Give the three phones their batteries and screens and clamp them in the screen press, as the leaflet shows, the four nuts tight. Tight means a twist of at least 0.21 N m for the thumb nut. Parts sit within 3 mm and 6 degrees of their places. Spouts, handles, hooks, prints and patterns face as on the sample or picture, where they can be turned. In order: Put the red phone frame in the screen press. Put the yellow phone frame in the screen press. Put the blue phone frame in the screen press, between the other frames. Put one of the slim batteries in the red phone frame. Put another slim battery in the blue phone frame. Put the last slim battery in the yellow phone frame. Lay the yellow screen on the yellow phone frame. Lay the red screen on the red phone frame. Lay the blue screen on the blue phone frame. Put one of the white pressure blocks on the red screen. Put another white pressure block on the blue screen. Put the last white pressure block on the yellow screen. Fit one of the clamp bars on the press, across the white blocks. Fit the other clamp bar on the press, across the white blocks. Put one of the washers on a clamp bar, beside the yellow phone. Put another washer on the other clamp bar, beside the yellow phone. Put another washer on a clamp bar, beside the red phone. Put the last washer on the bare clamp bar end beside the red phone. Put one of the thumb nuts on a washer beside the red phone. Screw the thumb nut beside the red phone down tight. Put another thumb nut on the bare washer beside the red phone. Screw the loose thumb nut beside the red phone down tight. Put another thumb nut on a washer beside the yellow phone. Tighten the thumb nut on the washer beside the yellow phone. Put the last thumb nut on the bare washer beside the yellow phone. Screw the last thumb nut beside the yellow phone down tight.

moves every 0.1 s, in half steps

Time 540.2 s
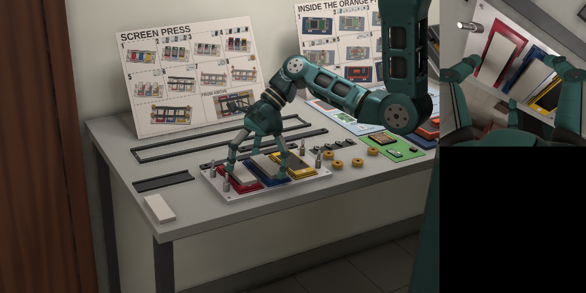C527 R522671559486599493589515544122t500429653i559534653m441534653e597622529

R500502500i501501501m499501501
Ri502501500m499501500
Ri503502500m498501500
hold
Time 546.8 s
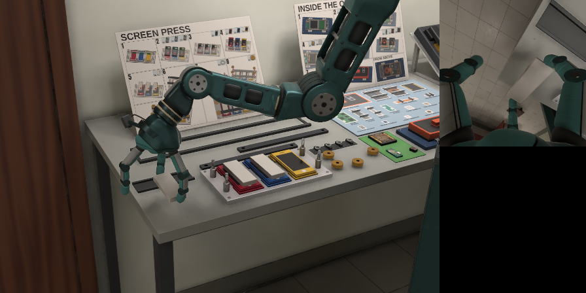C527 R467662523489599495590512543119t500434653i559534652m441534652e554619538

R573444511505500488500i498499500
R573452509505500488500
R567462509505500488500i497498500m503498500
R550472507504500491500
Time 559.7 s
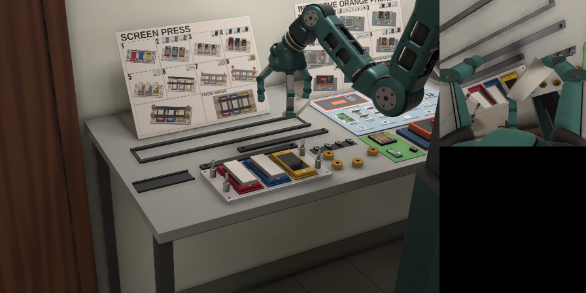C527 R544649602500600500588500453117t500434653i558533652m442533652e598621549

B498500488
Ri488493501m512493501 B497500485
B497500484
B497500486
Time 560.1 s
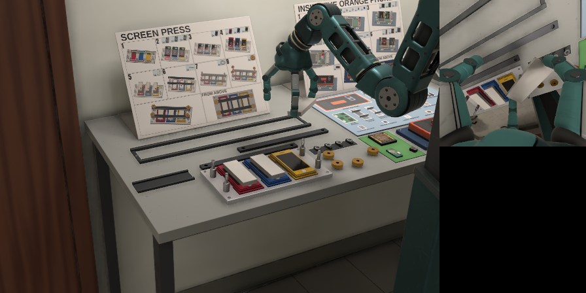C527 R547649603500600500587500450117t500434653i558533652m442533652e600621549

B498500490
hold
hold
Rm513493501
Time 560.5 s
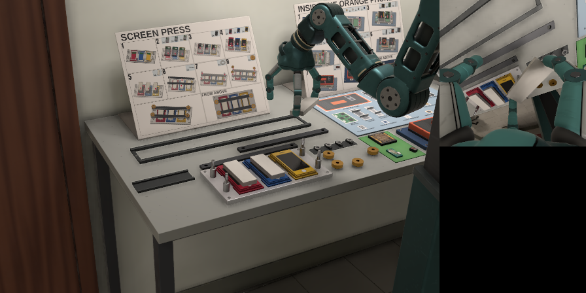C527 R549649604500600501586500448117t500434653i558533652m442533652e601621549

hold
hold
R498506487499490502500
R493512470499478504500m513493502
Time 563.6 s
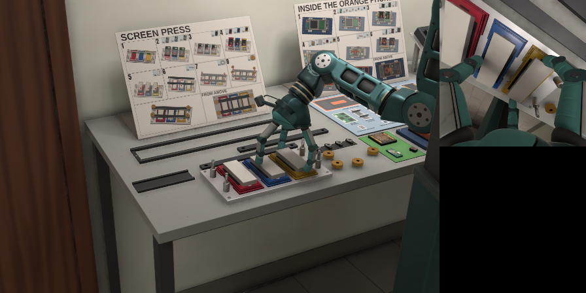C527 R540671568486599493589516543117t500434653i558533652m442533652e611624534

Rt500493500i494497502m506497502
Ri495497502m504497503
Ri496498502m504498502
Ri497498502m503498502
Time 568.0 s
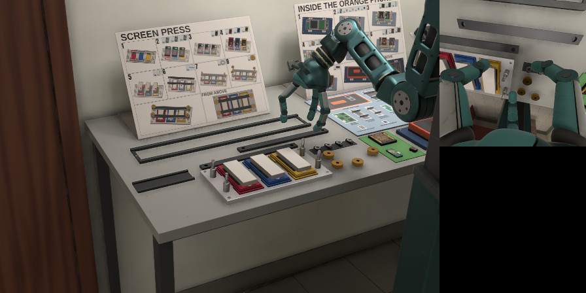C527 R557659597488599491599512500080t500448653i540523653m460523653e608622545

R535506560497522495500t500500499i497498499m503498499
R535510560497522495500t500503499i492496499m508495498
R533516559497522497500t500504500i499500500m500500499
R533522555497520497500t500504500i497499500m502499500
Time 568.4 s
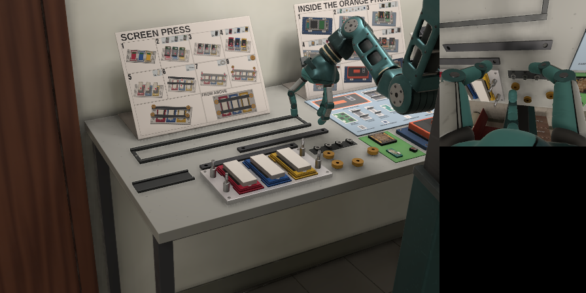C527 R565661610489599490598510484069t500452652i535520652m465520652e608621552

R526530544497514497500i504502501m496502501
R516534528499508497500t500502500
R508528513501504498500
R503518503
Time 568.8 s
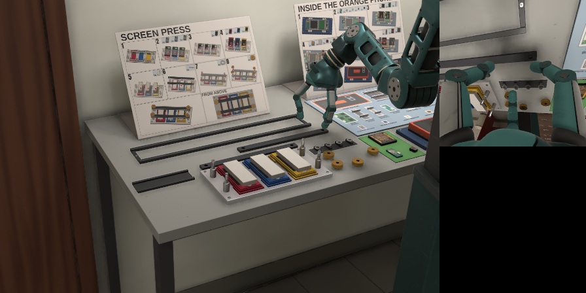C527 R569668617490599489597508476072t500455652i538522653m462522653e608620556

R501510498
hold
hold
hold
hold
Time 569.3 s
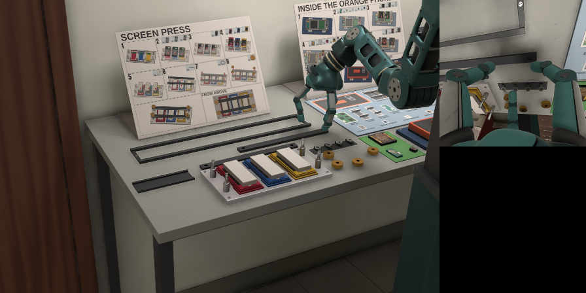C527 R569669617490599489597507476072t500456652i538522653m462522653e608620555

R492514499
R488530498
R490532497
R496526499
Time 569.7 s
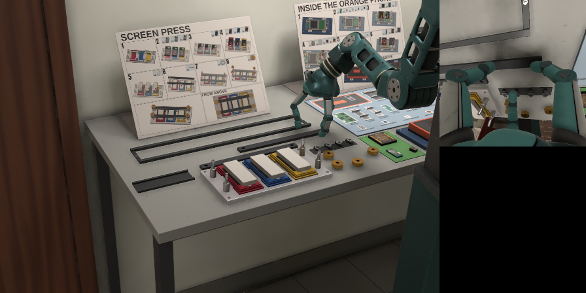C527 R567673616490599489597507476072t500456652i538522653m462522653e608620555

R500518500
R502512501
hold
hold
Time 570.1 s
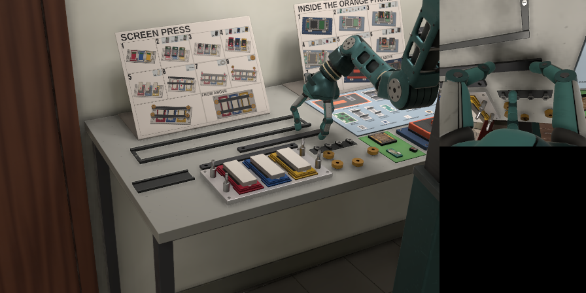C527 R567675617490599490597507476071t500456652i537521652m462522653e608620555

R506508502
R515506505
R528506511i504502501
R535506516
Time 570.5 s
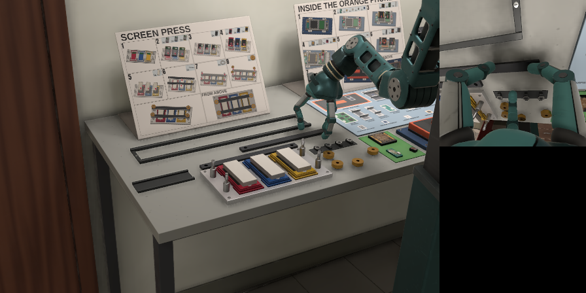C527 R569676618490599490597508477068t500456652i534519651m462522653e608620556

R533506515i508504502
R526504511i509505502
R515496505498502499500i510506502
R508490502i511506502
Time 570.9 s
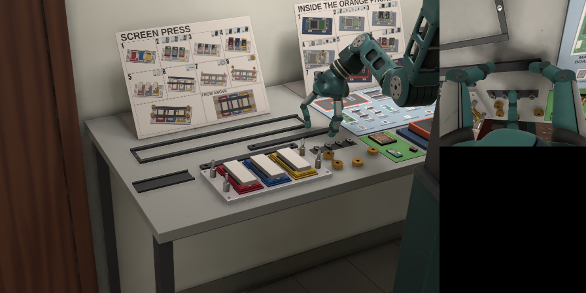C527 R574675620490599490597507476072t500456652i538522653m462522653e609620557

R504480501i509505501
R501474503
R500482500i499499500
Ri495497499
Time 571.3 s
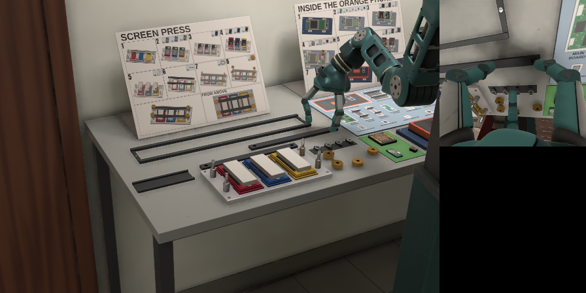C527 R575671620490599489597507476077t500456652i544526653m462522653e609620557

hold
Ri496498499
R498498499t500503496m502499496
R496488499500498500500t500507491i494497493m507496489
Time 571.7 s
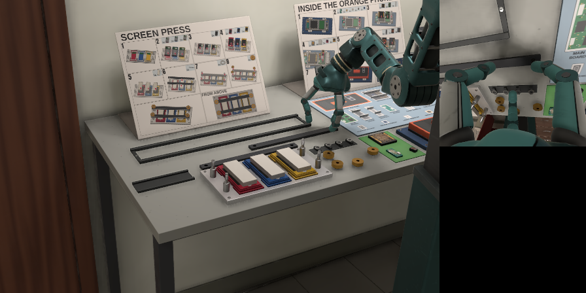C527 R575671620490599489597507476070t500458651i539523652m463521651e609620557

R491476495503498499500t500511487i490494486m510494485
R470472484506492496500t500511488i489494485m510494488
R446478472509488492500t500509492i491495490m508495493
R428492464511484491500i497498496m503498498
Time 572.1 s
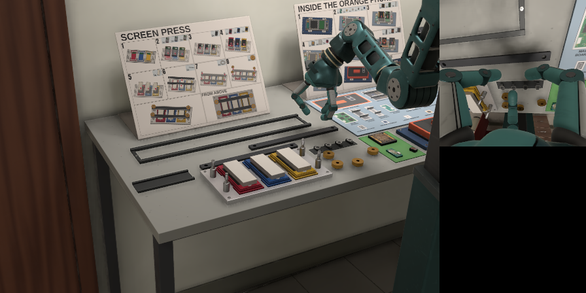C527 R567666616494600494598505482043t500471637i526515637m475515637e607620555

R424506461511482491500t500503499i497498499m503498499
R438522465509484492500t500500503i498499499m502499499
R457532478508490494500t500495505i494496498m506497498
R478532489t500497500i498499500m501500500
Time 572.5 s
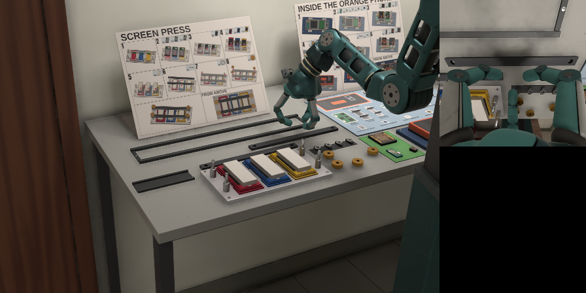C527 R555671610501600500600499492038t500470640i523513636m478512636e604621551

R493522496t500502497
R500512500
hold
hold
hold
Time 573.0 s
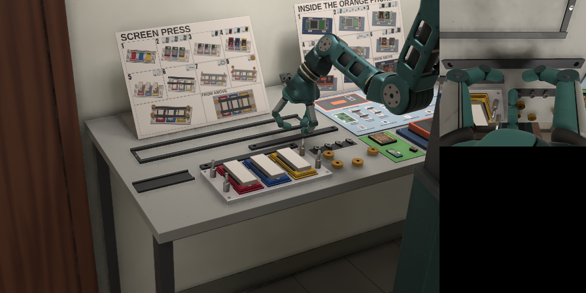C527 R555673610500600500600500492037t500473637i523513636m477513636e604621551

hold
R498508508
R493518517500498500500
R490526524
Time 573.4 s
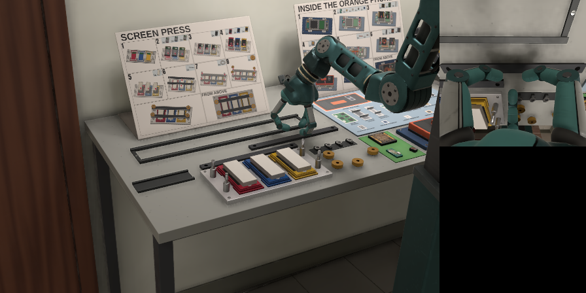C527 R554675612500600500600500492037t500473637i523513636m477513636e603620552

R490526524
R493524517
R495520509
R499520502
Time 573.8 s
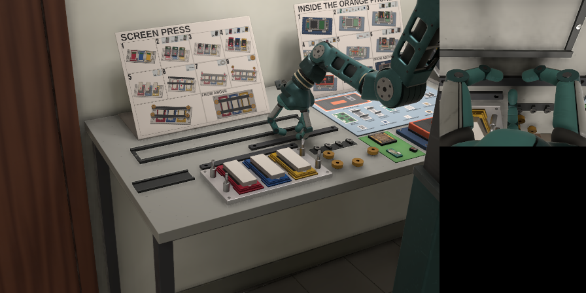C527 R553680615500600500600500493037t500473637i523513636m477513636e601619556

R500520500
R500514500
hold
hold
Rt500502500i498499500m502499500
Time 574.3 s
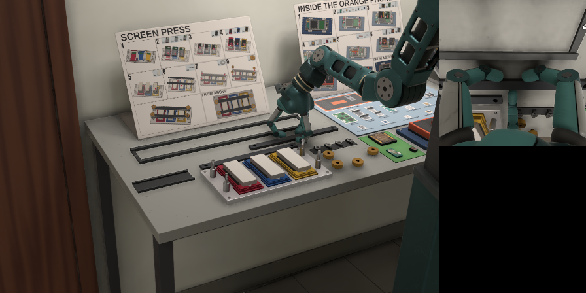C527 R552683615500600500600500493037t500473636i523513636m477513636e601619556

Rt500504500i496498500m504498500
Rt500504500
Rt500504500i496498500m504498500
Rt500503500i496498500m499500500
Rt500503500i501500500
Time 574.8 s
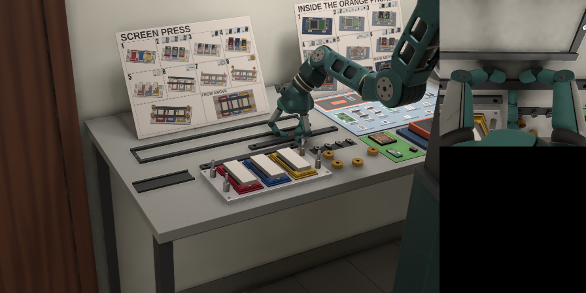C527 R552683615500600500600500493028t500478636i518511636m479512636e601619556

Rt500504500
Rt500501499i497498499m503498499
Rt500505497i490494495m510494495
Rt500509494i484491490m516491490
R500498500t500510493i484491488m517490488
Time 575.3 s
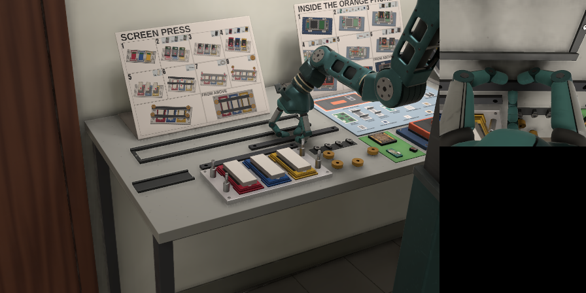C527 R552683615500600500600500493024t500481635i516509635m480512636e601619556

R500484500i486492489m517490489
R497466495
R494448481500502500500t500505497i489494491
R487438462t500504497i490494492m518490488
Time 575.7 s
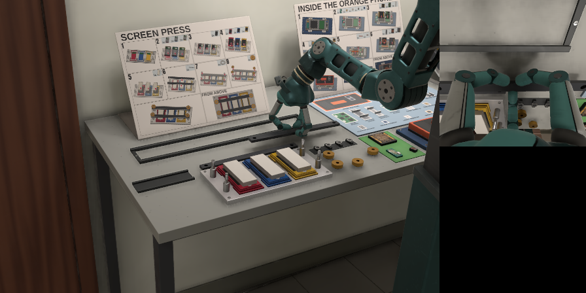C527 R552675613500600500600500492020t500485633i513507633m478513637e601620555

R479442441500504500500t500503498i491495493m517490489
R474450424t500502498i492496494m516491490
R473462415500504500500t500501499i493496495m515491491
R471470413i494496495m514492492
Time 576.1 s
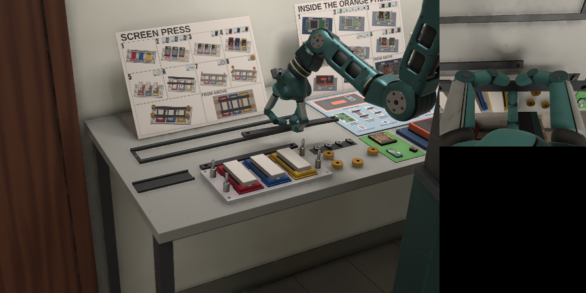C527 R546665597500600501599500490020t500485633i513507634m478513637e604622546

R470478410
R468482410t500501499
R469486408i495497496m513492492
R469490408498498499500
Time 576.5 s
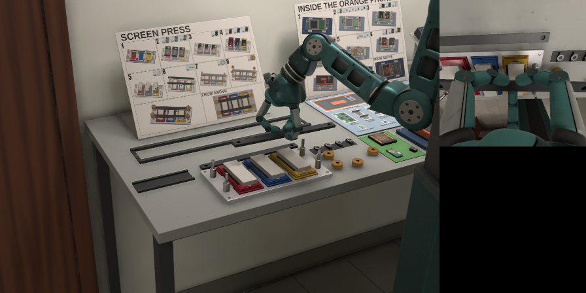C527 R540662580500600501599500489020t500485633i513507634m478513637e607623538

R471496409
R470502410498498499500
R473510422499496502500
R479516436
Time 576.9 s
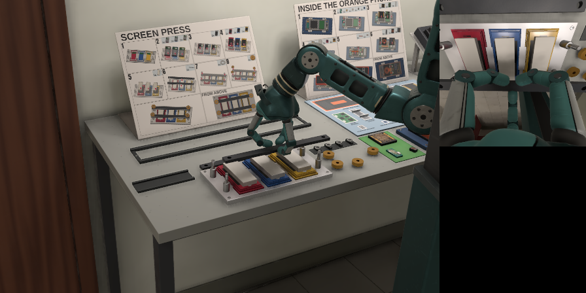C527 R534663560500600501600500492020t500485633i513507634m478513637e609624534

R490520461
R495518484
R499510497t500501499
hold
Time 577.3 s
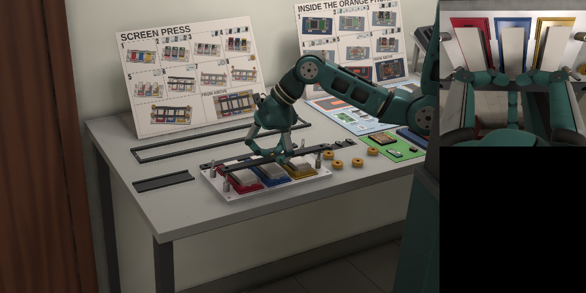C527 R533666556500600500600500492020t500485633i513507634m478513637e611624533

hold
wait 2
R499506504500498500500
R498514508499496502500
R498516506
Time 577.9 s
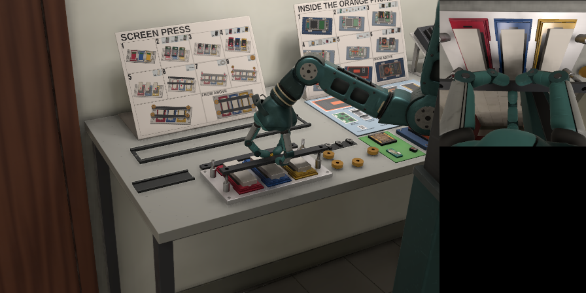C527 R532667557499600500600501493020t500485633i513507634m478513637e611624533

R499516502
R500510500
Ri494497495
hold
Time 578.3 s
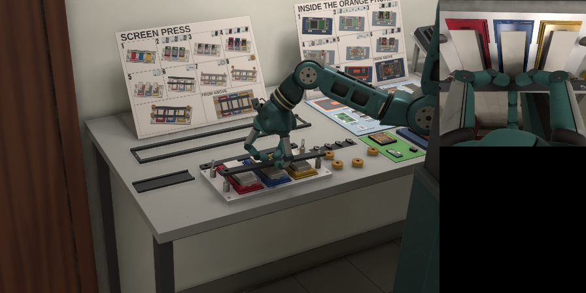C527 R532670557499600500600501494020t500484633i513507634m478513637e611624533

Rm514492492
hold
hold
R500488500501500496500
R501478498502500492500
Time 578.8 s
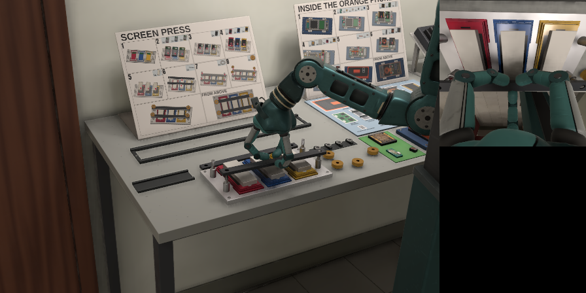C527 R532668557501600501600499494020t500484633i513507634m478513637e611624533

R500482500
hold
R500502500
R500506500
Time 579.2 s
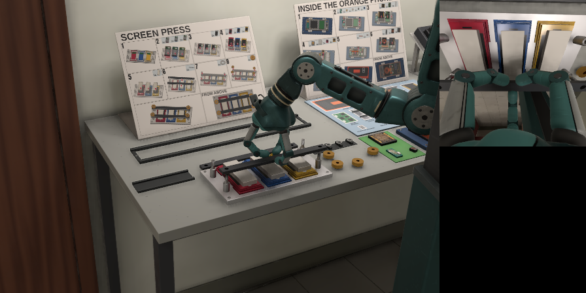C527 R532667557502600501600498494020t500484633i513507634m478513637e609624533

R500512500
R500516500
hold
hold
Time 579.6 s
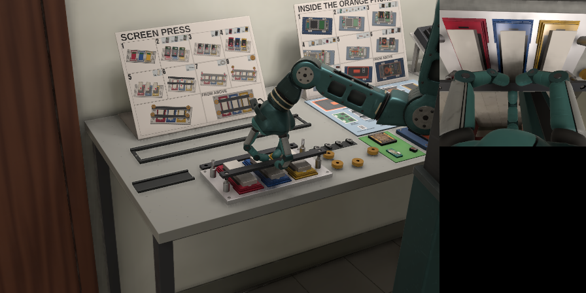C527 R532670557502600501600498494020t500484633i513507634m478513637e609624533

R500500500
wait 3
R500506500
R500514500
R500518500
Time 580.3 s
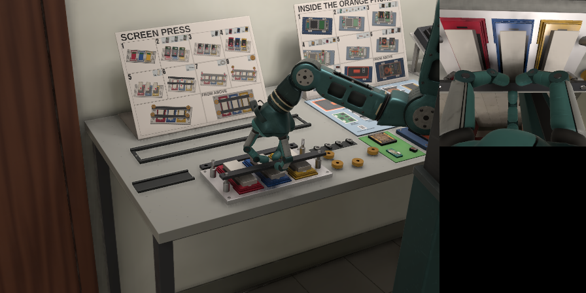C527 R532671557502600501600498494020t500484633i513507634m478513637e610624533

R500516500
R500510500
R500506500i494496495
hold
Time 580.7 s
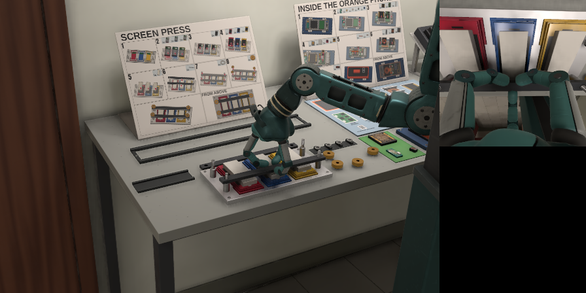C527 R532674557502600501600498494020t500484633i513507634m478513637e610624533

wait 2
Rt500500499i495497496m513493492
Rt500496502i501501499m507496496
Rt500491504i508505502m501499499
Rt500490504i510506503m498501500
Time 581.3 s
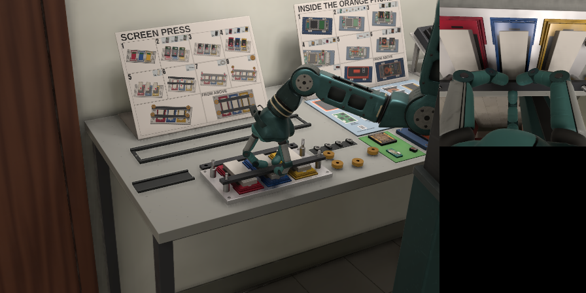C527 R532674557502600501600498494024t500481634i515508634m479512636e610624533

Ri510506503
Ri506503502
Ri502501500
Rt500499500
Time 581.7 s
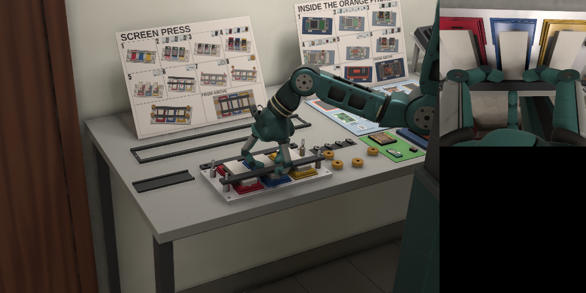C527 R532674557502600501600498494038t500473637i523513636m476514637e610624533

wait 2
R500492500
R500482500
R500474500
R500470500
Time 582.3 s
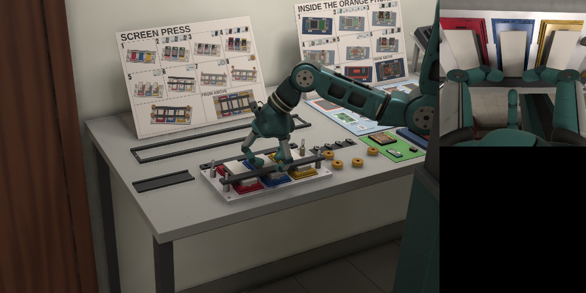C527 R532671557502600501600498494038t500473637i523513636m476514637e610624533

R500474500
hold
hold
hold
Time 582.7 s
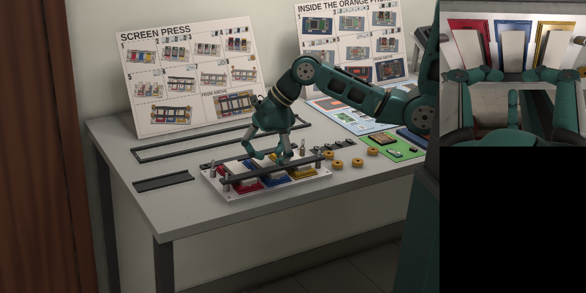C527 R532667557502600501600498494038t500473637i523513636m476514637e609624533

R498488506t500494500i505503500m496503500
R494476517502500501500t500491505i510506508m491505507
R484474543502502501500t500485514i514508515m486508515
R471478569503504503500t500488515i508505513m491505513
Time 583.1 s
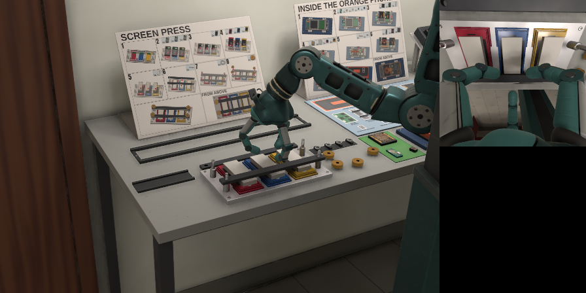C527 R531664561502600502600498493057t500464642i532519644m468518644e606623535

R463486587t500493510i506504509m493504509
R460496596503500503500
R460504598503500503500
R461510595503498503500
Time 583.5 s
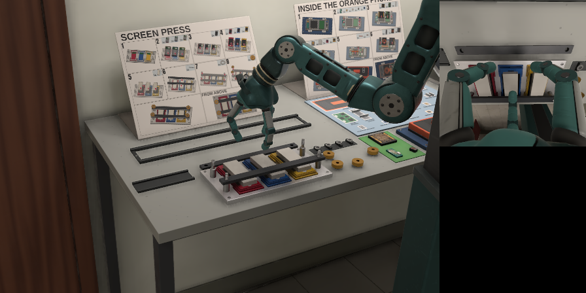C527 R523662578500600503600500492071t500457653i538522652m461522652e595621544

R468522578503498503500t500498500
R475532559503498503500
R487532534
R494524511
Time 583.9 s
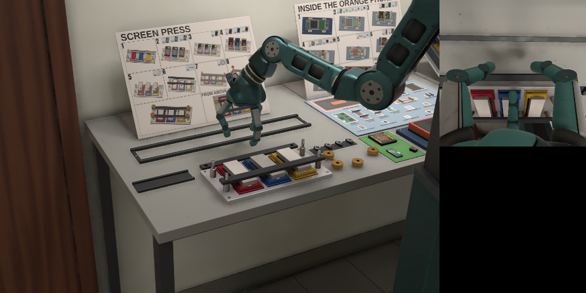C527 R517668594498600505600502494073t500456653i539522653m461522653e588617551

R500514500
R501504498501500503500
hold
hold
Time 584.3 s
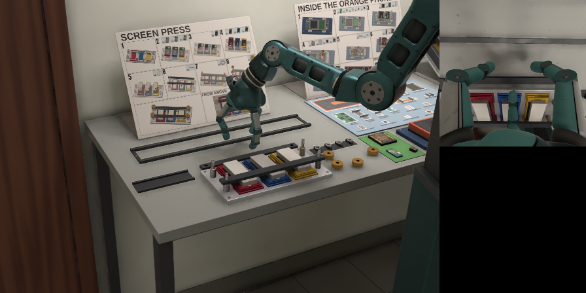C527 R517670594497600505600503494073t500456653i539522653m461522653e589618550

hold
R505486504500498500500
R516474509502496501500
R541472524504492501500
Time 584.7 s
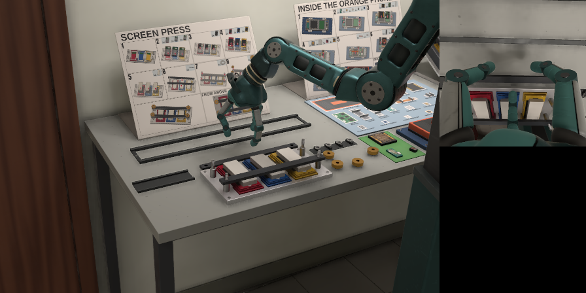C527 R518667595497600506600503495073t500456653i539522653m461522653e590618551

R568478537505486504500
R585488549507484504500
R590502552507484504500
R579516547506486502500
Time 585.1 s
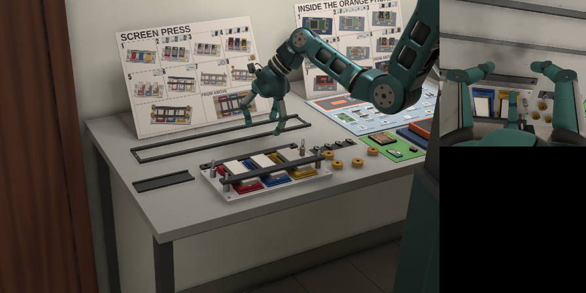C527 R534664604493599510600507506073t500456653i539522653m461522653e598620550

R562526537506488502500
R536528520
R514524509
R502514501
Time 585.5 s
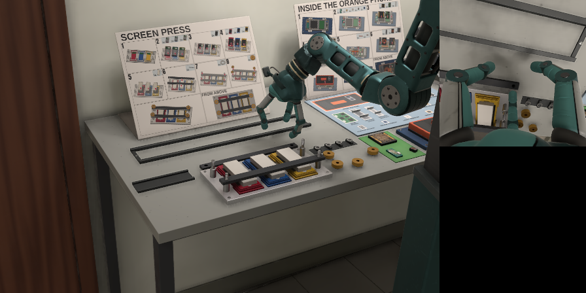C527 R543670610491599512599508511073t500456653i539522653m461522653e602621550

hold
hold
hold
R500508500
R500518500
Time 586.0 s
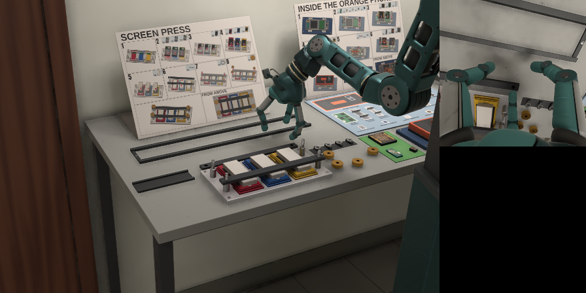C527 R543671609491599512599507511073t500456653i539522653m461522653e602621550

R500524500
R500524500
R500518500
R500512500
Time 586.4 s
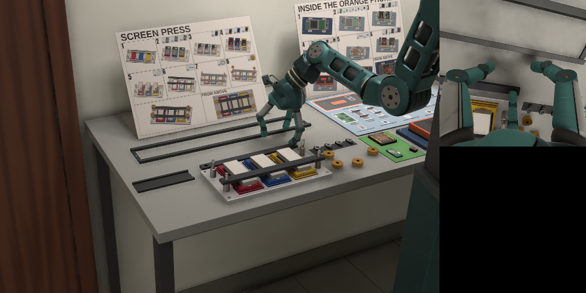C527 R543675609491599512599507511072t500456653i539522653m462522652e602621550

hold
R499510502
R504510508
R512510516
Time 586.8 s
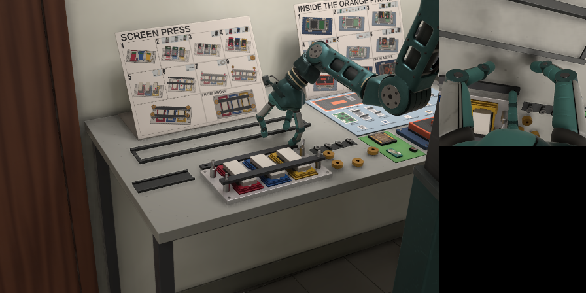C527 R543675609492599511599507511072t500456653i539522653m462522651e602621550

R521510526
R526506531m499501502
R529506533
R529506533m498501502
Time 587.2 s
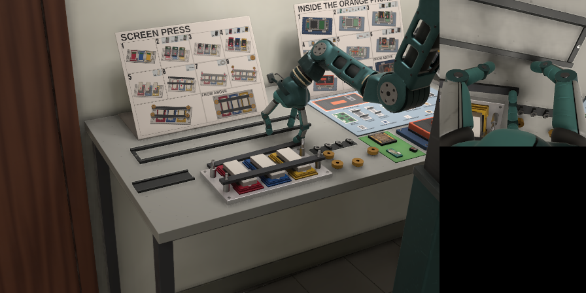C527 R547675615492599511599507511072t500456653i539522653m463522652e602620553

R531506533
R531506535m497502501
R529506535502498501500
R529506533m497502501
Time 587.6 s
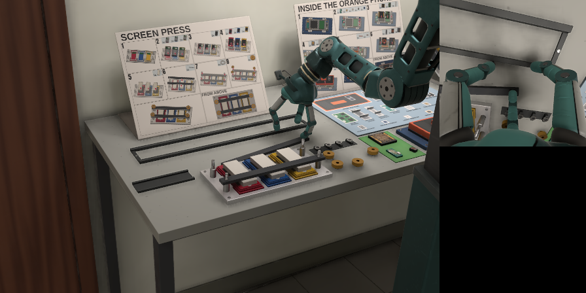C527 R553676622491599511599507511072t500456653i539522653m462522653e603619557

R529506533
R529506533m497502501
R529506535
R531506535
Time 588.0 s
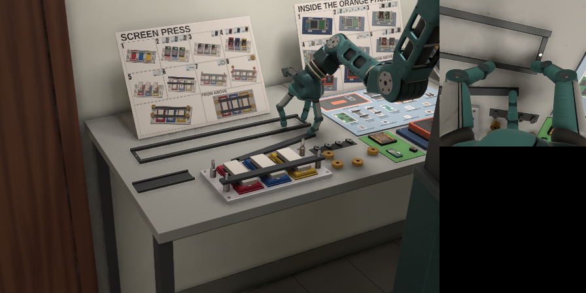C527 R559676628491599511599507511072t500456653i539522653m462522652e603618561

R531506535m497502501
R531506533
R529506533
R527506532
